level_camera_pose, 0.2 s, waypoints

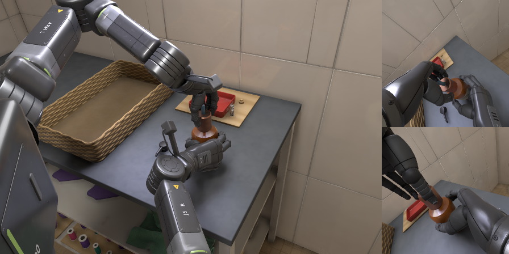R -2 579 664, -8 41 91, 100 0 8, 64, tips 16 8 124, 25 87 125, 6 88 125, -10 43 56, -22 42 51. L -1 500 664, -1 100 0, -55 -1 -83, 45, tips 16 -17 124, 22 -76 126, 4 -77 126, -12 -73 122, -28 -76 109. Base. Camera 1472, -4 63 78, 100 7 0
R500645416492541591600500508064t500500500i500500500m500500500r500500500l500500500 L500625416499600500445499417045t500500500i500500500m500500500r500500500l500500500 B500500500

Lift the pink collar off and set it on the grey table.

R500646416493542591600500508049t502549487i498475497m499475495l501499500 L500625416500600500412500452047t500501500i499499500m500499500r500495500l500496500
